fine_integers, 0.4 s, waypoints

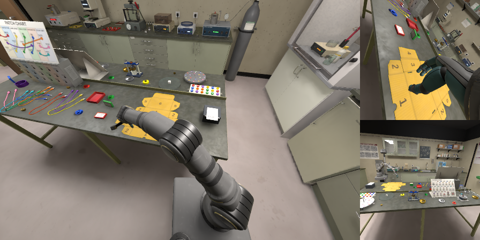R 458 448 133, 5 2 -100, 90 44 5, 37, tips 13 14 105, 18 64 106, 3 64 105. Base. Head 0 50. Camera 16 161 688, 64 0 -77, 0 -100 0
45762,44826,13251,16460,26399,711,3702,1285,1420,10505,1765,6384,10559,344,6380,10530,0,0,0,14,8724

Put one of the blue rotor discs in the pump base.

45807,44757,13230,16420,26535,763,3674,1299,1395,10506,1762,6389,10557,348,6385,10526,530,6431,-1439,120,8715
